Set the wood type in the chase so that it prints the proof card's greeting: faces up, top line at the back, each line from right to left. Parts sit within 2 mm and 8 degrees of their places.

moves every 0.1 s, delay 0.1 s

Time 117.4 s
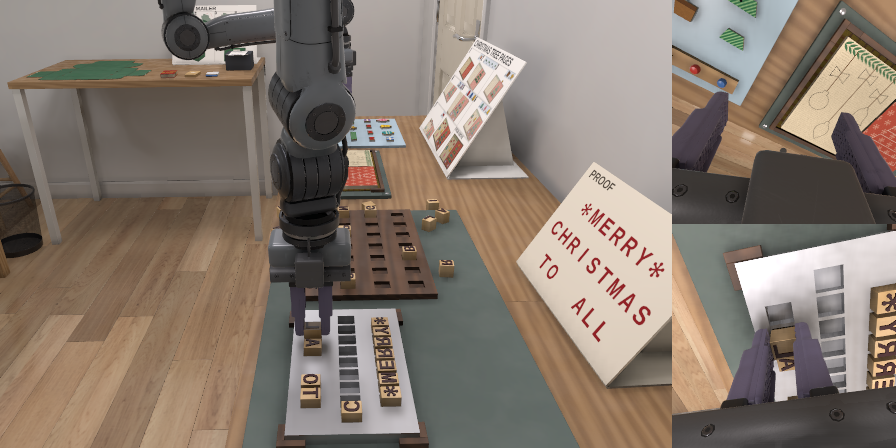C526 R493609395500600500600500501021e494464379 L503584604500600500536500407094e418538574

R500506500
R500504500
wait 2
R500500500500500500510
R500500500500500500505
hold
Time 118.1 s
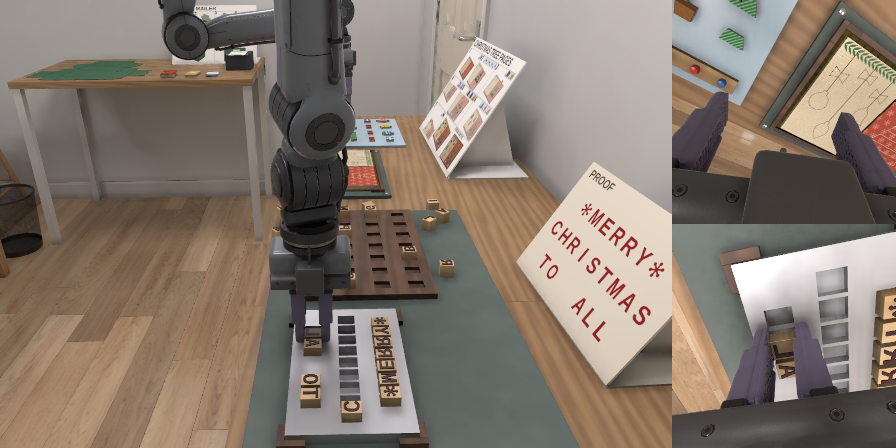C526 R493611394500600500600500501021e494467380 L503584604500600500536500407094e418538574

hold
R500496500
R500487501
R502481507499499500500
R505482518497498500500
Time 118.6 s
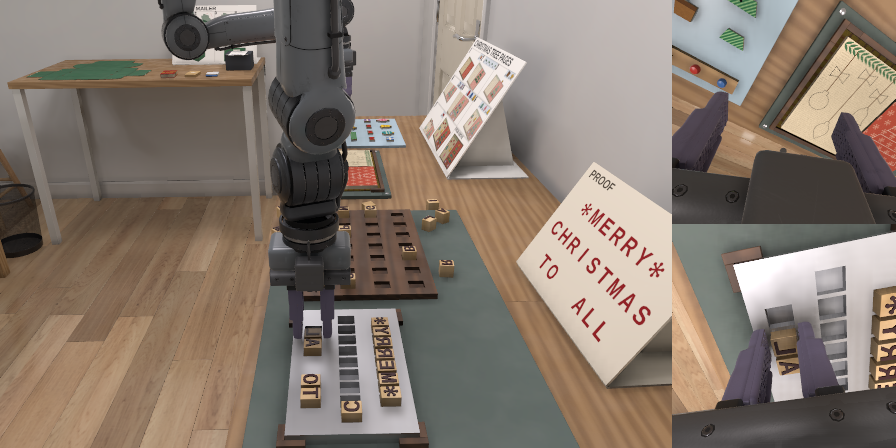C526 R493608395500600500600500501026e494464379 L503584604500600500536500407094e418538574

R508486534494497500500
R512488549492495500500
R513490557491494500500
R514492560490494499500
R514494560490494499500e520548521
